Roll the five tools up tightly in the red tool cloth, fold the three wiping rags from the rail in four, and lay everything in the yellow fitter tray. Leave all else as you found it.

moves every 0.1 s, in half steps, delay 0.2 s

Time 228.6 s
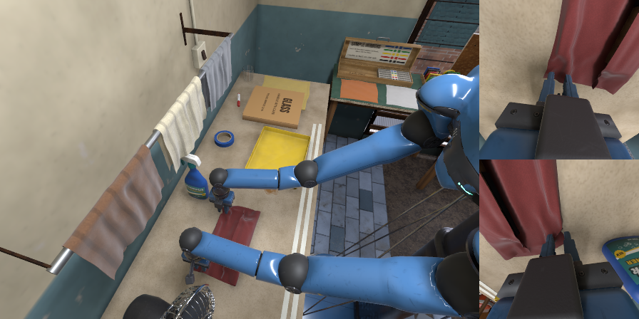C548 R480747392501600500404500529021e559679389 L462747333500600500596500471021e537682306

L500500500
R500500500
R500500500500498500500
R501500502500494500500 L500500500
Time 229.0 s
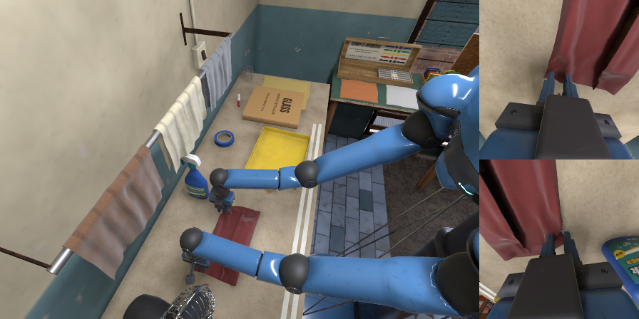C548 R480747392500600500404500529021e559679389 L462747333500600500596500471021e537681306

R501502504500490500500 L498502501500502500500
R504506505500484500500 L496506501
R504508505500478500500 L494508502500504500500
R505510507498472501500 L494508502
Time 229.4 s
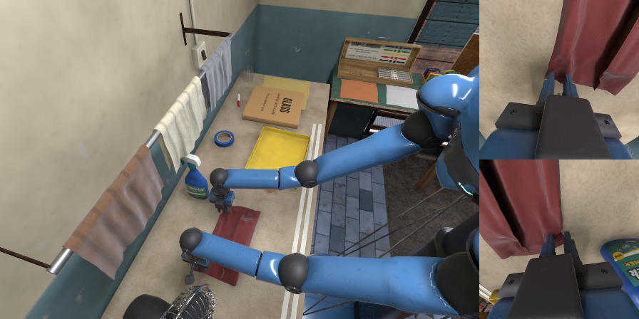C548 R480748393500600501403500524021e559679389 L461748333500600500596500471021e536681306

R506510511498468501500 L494510502498504501500
R506510511500468500500 L494510502498506501500
R503510509500468500500 L492510503500506500500
R503510509500472500500 L492510503500504500500
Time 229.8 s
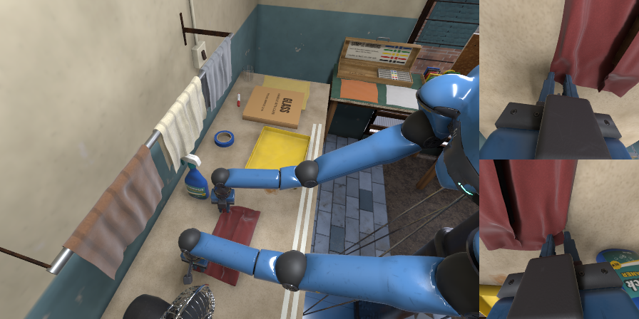C548 R481750395500600500400500499021e560681390 L460750333500600500594500467021e534677307

R503508508500476500500 L494508500
R504506505500482500500 L496504501500502500500
R503502503500488500500 L498502501
R503500501500494500500
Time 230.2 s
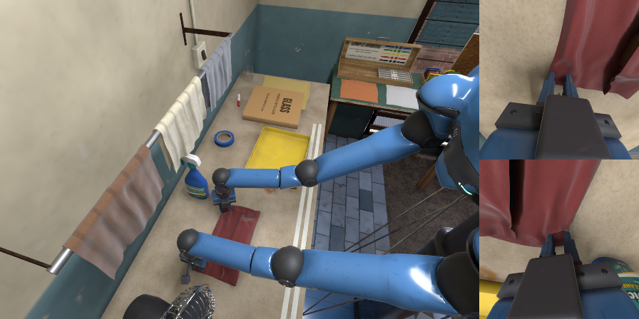C548 R482752397500600500402500480021e561681391 L458752334500600500594499465021e531673308

hold
R500500500 L500500500
hold
hold
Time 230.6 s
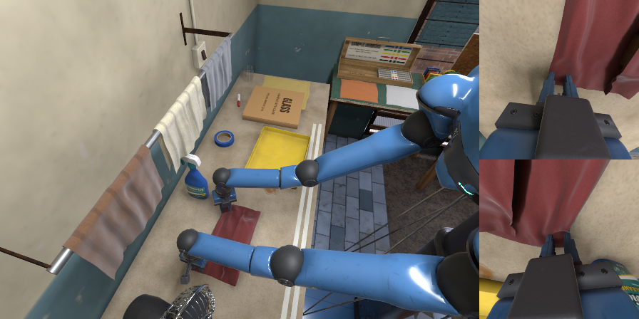C548 R482753397500600500403500477021e561681391 L458753334500600500593499465021e531672308

hold
R500502500 L500502500
R500506500 L500504500
R500508500 L500508500
R500510500500500500497 L500508500500502500497
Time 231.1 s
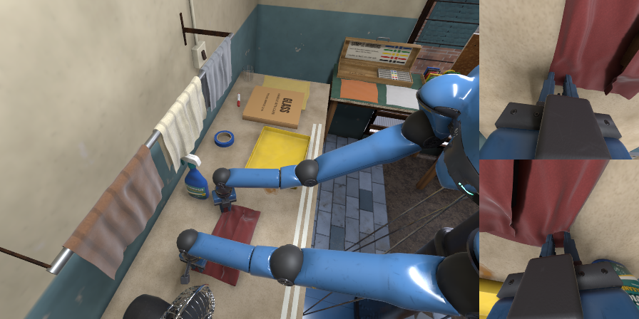C548 R482753397500600500403500477021e560680391 L458753334500600500593500465021e530671308

R500510500500500500497
hold
hold
R500510500500500500497
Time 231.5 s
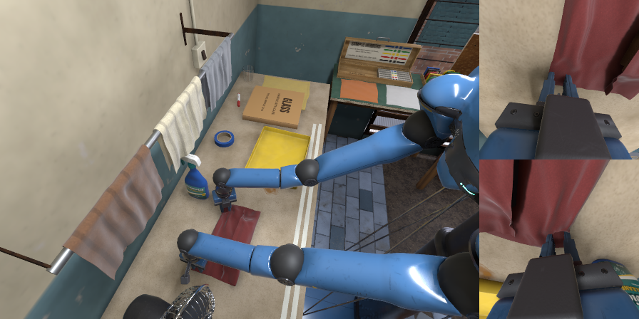C548 R482753397500600500403500477018e560680391 L458753334500600500593500464021e530671308

hold
hold
hold
R500510500500500500497 L500508500500500500495
R503510501 L502506499
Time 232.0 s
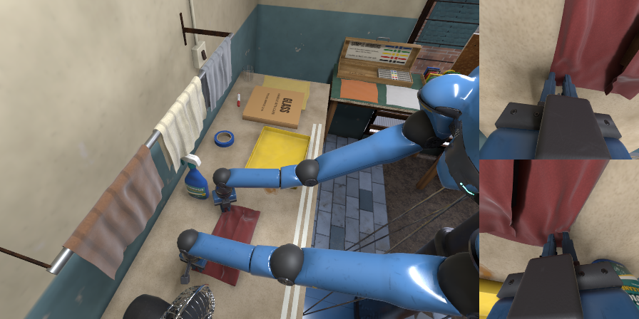C548 R482753397500600500403500477015e560680391 L458753334500600500593500464018e530671308

R504508501500500500496 L504508499499500498496
R504510501 L506508498
R504510501499500498497 L506508498499500498497
R507510502 L506506498
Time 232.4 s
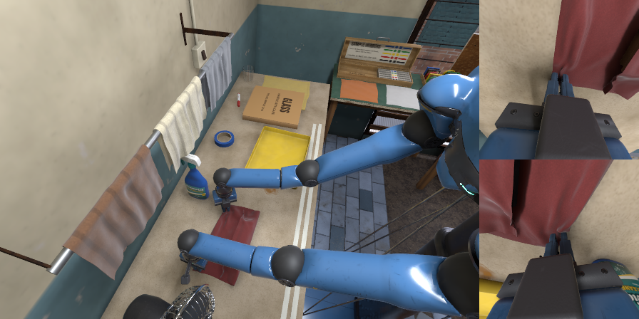C548 R483753397500600500403500477008e561682391 L458753334500600500593500464009e531673308

L506506498
R507508502 L506508498
R510510503 L506508498
L508508497
